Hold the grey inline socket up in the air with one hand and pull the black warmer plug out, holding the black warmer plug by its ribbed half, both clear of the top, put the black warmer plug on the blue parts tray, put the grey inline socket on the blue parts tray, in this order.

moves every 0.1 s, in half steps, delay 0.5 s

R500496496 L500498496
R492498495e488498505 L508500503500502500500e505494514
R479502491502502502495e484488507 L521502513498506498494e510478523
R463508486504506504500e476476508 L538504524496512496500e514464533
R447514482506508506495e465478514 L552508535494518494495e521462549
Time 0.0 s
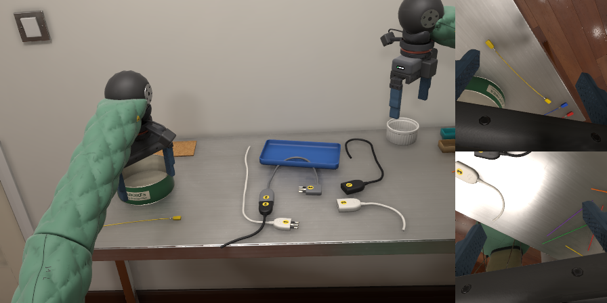C531 R594631501500600500575501566110e707630502 L444645462500600500425500434110e430625341

R432516477508510505500e445488522 L563512544491522493500e531456568
R418522471508512505495e428498527 L576518553489526493494e537468580
R410524470509512507500 L584518558489528493500e544488593
R408522470509512507495 L586518560489528493495e551496603
R410522468511512507500 L588518560488528495500e557498600
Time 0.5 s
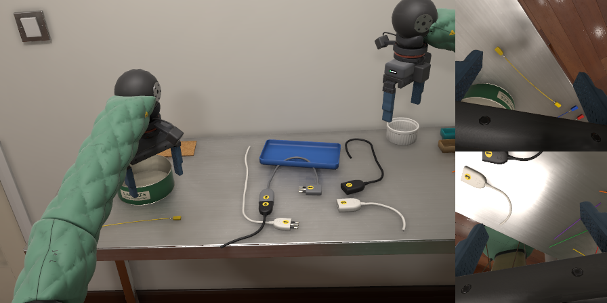C531 R588633499498600501577501564100e705627502 L450647466502600498421500439099e432620344

R412522468511512507495 L586516558488528497494e563502604
R410522468511512507500 L588518558488530495500e571490605
R412524470511512507495e413490514 L584518558488528495495e577484599
R410524468511512507500e414478510 L586516558488528497500e583496601
R412522470511514507495e410486508 L586518556488528499493e587516598
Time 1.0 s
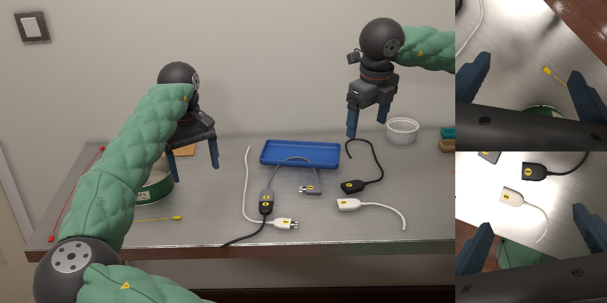C531 R565640493494599509583500555090e688625509 L471652481506599486408500460088e441612363

R412530474513514507500 L584526552488530499500e591518596
R416540480513514507496 L579538545486532499496e596500588
R435552490510512505500 L562548522488530501500e575508569
R460560503510510505500 L538554497490526501500e541528539
R483552511508508503500 L513550479492518501500
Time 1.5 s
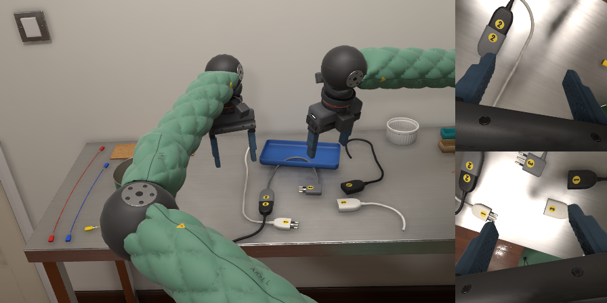C531 R542647485490598520589500545075e665622513 L494658498504596472401500486070e459608387

R495536508 L503536478494512500500
R500520506502502502500 L499520484
hold
hold
hold
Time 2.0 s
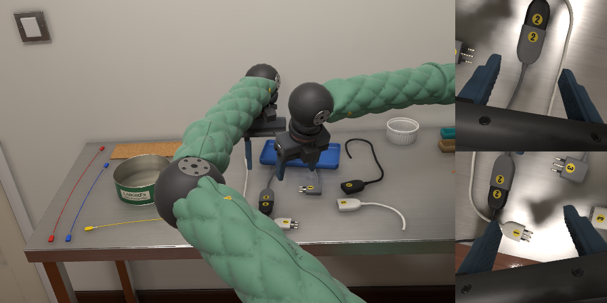C531 R525660484489595530594500535071e646625514 L509670504496592461401500511066e476610403

hold
hold
hold
R498494494 L500494494
hold
hold
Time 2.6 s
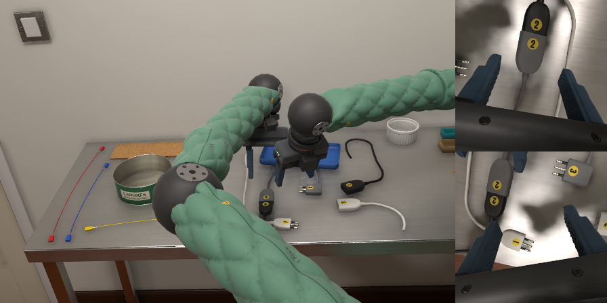C531 R525665485488594532594501533071e646628514 L509675502494591460401500515066e475612403

hold
L501510492500500500493
L503524486500500500486
L501540482500498500500
L499546484502498500494
L499540488
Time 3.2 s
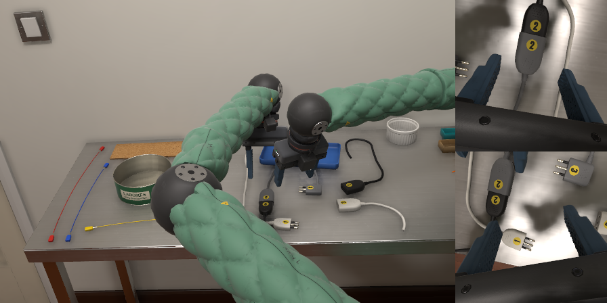C531 R525664485488594532594501533071e646627514 L509674502494591460401500515066e474612403

L499528492500500500500
L500514496
hold
hold
R500496496 L500496496500500500471
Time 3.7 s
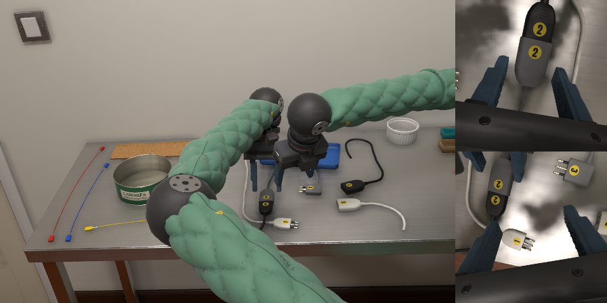C531 R525664485488594532594501533071e646627514 L509683499494592460401500514051e472616401

hold
hold
hold
hold
hold
L502488498500498500500
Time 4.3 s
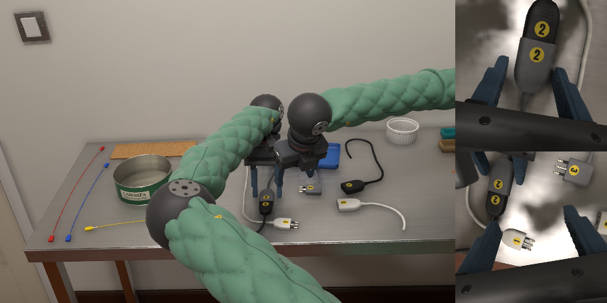C531 R525664485488594532594501533071e646627514 L509687498494591460401500514043e471619401

R502496498 L504474500500494500500
L510460501500488500500
R504496498 L514452503500480500500
L518454505502474500500e517490515
R502498498502498500500 L520466507502472500500
L520480505500472500500
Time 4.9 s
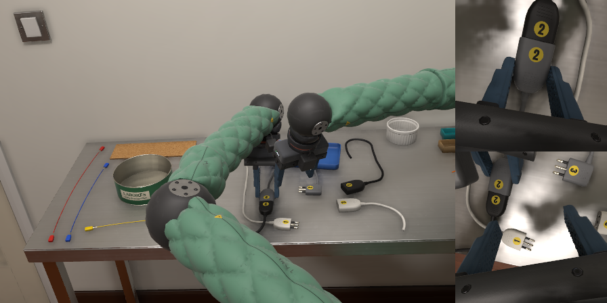C531 R525664485488594532594501533071e646627514 L509686498495591459401500514037e471618401

L520484507500470500500
L520482507500470500500
R502496496 L520482505500474500500
L518484503502478500500
L512488503502484500500
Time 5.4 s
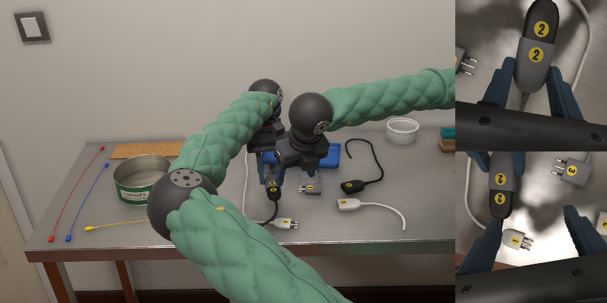C531 R525664485488594532594501534071e647627514 L513676500502591460400500495037e473614402

L506492502500490498500
hold
L500496498500498500500
hold
hold
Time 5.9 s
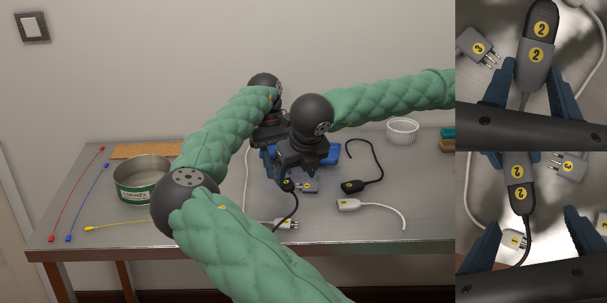C531 R526664485488594532594500534071e647627514 L518673502512591461404500471037e474614402

L500496496
hold
hold
hold
hold
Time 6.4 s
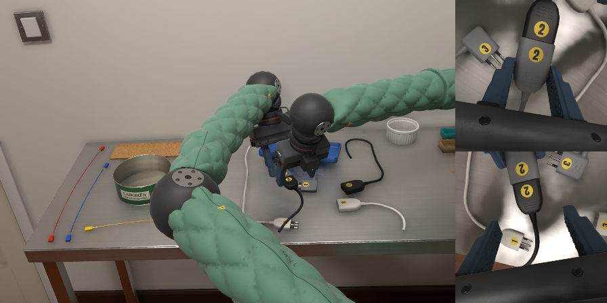C531 R526664485488594532594500534071e647627514 L519672503514591461406500466037e474614402

hold
R498508502500500500492
R496518506500500500483
R497528510
R497530512500500500480
R497528510
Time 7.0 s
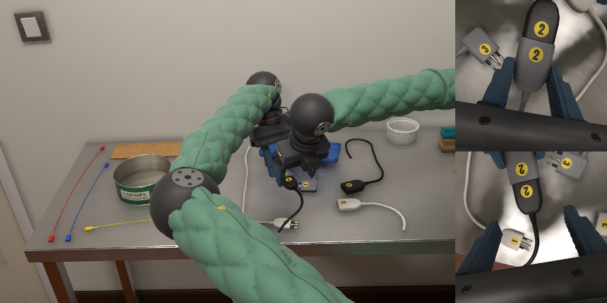C531 R526664485488594532594500534071e647627514 L519672503514591461406500466037e474614402

R496520506
R498510502
hold
hold
R500496496500500500469
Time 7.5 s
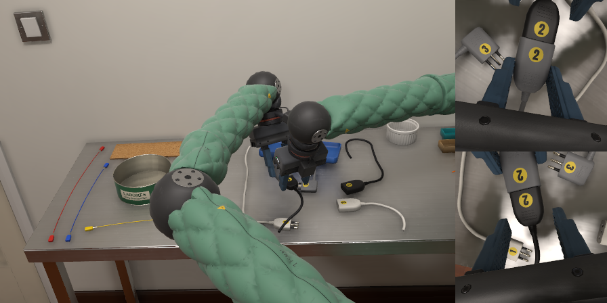C531 R525671488488594532594500534048e648630514 L519673503514591461406500466037e474614402

hold
hold
hold
hold
R503496490
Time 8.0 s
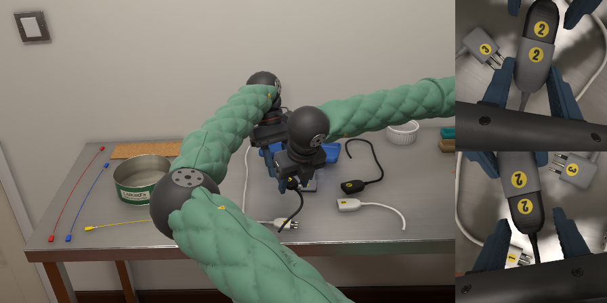C531 R525673489488594532594501534048e648632514 L519672503514591461406500466037e474614402

R507496480
R510496471
R512496463 L496496502504500502500
R511496461
R510496467
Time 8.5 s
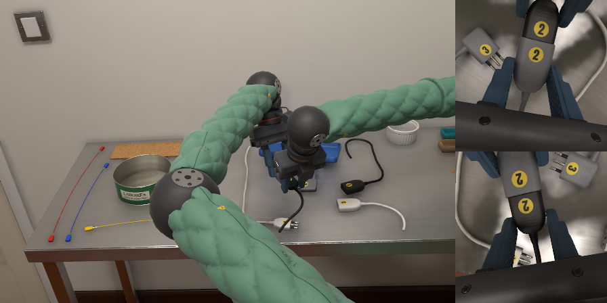C531 R524673489488594532594501534034e648632514 L519672503514591461406500466037e474614402

R508496475
R507498480
R505498486
hold
hold
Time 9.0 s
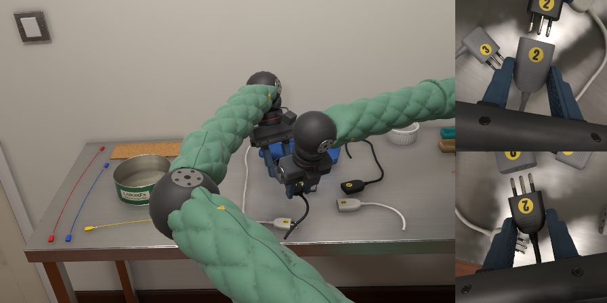C531 R527673482488594532594501534034e648632514 L519672503514591462406500466037e473614402

hold
R510494503500498500500 L502498496
R523490512500494500500 L502500496
R538488526498488498500 L502502496
R548488535496484498500 L502506496
R556486550494480498500 L502510496
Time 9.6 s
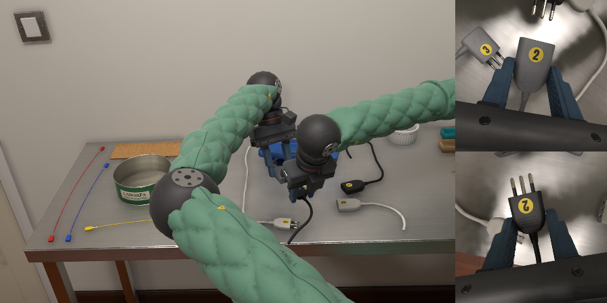C531 R528673479488594532594501534034e647632514 L519673503514591462406500466037e474614402

R560486564494476496500 L502512494
R555490576494472494500 L502512494
R550492585494472494500e579502487 L502512494500498500500
R540494589494472494500e561502488 L502510494
R532494590496472494500e547502491 L500506494
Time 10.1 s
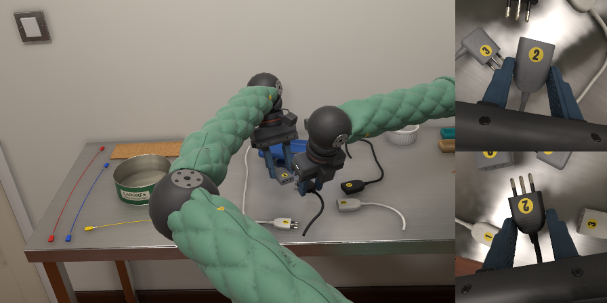C531 R535672484486595529591500541034e658632514 L520674502514591462406500466037e473615402

R524496595496472494500 L500504496
R517496597496472494500 L500500496
R514500595496472494500 L502502496
R512504591496474494500
R509518570498480496500 L500498496
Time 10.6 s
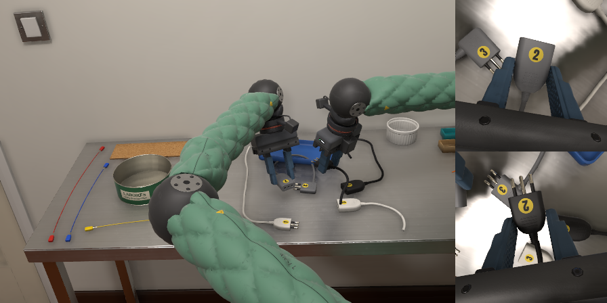C531 R549670505484597519578501562034e681632510 L520678501514591462406500465037e472617402

R505530550500486498500 L500498496
R502532528502492498500
R501524512
R500512502500498500500
hold
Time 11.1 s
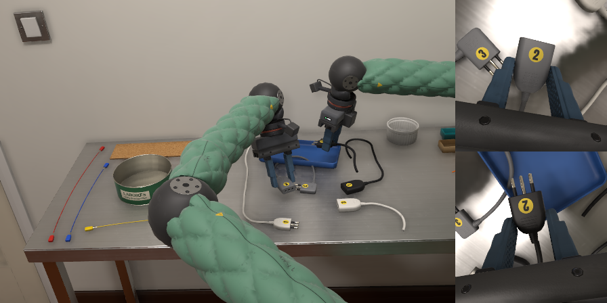C531 R555671531485598510560501580034e687632509 L520680501514591462406500465037e472618402

hold
hold
R498508500
R498522504500498500500
R499528508
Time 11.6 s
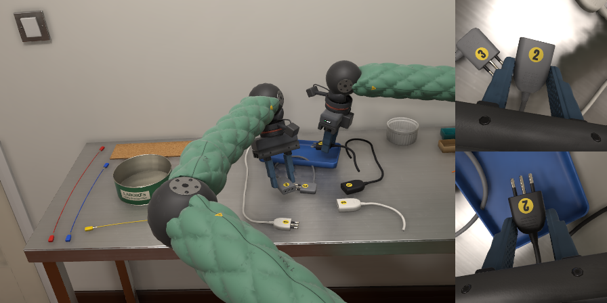C531 R555678539486599509554500584034e686635509 L520680501514591462406500465037e472618402

R498524506500498500514
R498514502
R498504498502498500500
R500496498
hold
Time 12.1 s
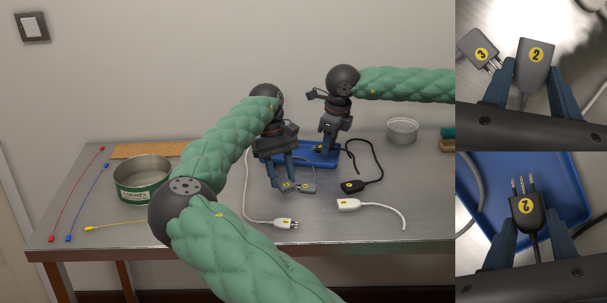C531 R555682540485599508553501585034e686636509 L520680501514591462406500465037e472618402

R500496498505500508500e502498500
R500496496509500515500 Le515506515
R502492498516500525500e541512487
R500492498518500533500
R502498496520500535500
